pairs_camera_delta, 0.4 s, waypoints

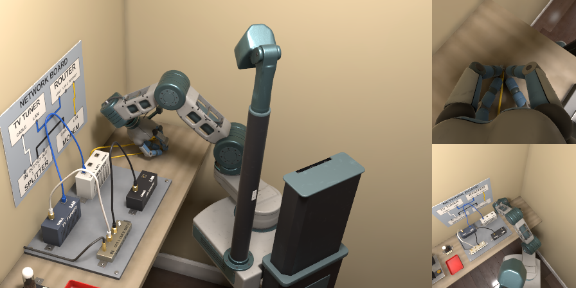R -202 10 2081, 50 52 69, -29 85 -43, 18, tips 0 -19 158, 19 0 157, 0 19 157, -18 0 157. Base. Camera 1312, 7 -79 -61

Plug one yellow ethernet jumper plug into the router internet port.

position x=+18 y=+16 z=-16 rotation rx=-1.4 ry=+9.7 rz=+6.9 grip=+1 thumb thumb_x=+0 thumb_y=-1 thumb_z=-1 index index_x=+0 index_y=+0 index_z=+0 middle middle_x=+0 middle_y=+0 middle_z=+0 ring ring_x=-5 ring_y=+0 ring_z=+3 | base forward=+0 left=+0 turn_left=+0.0
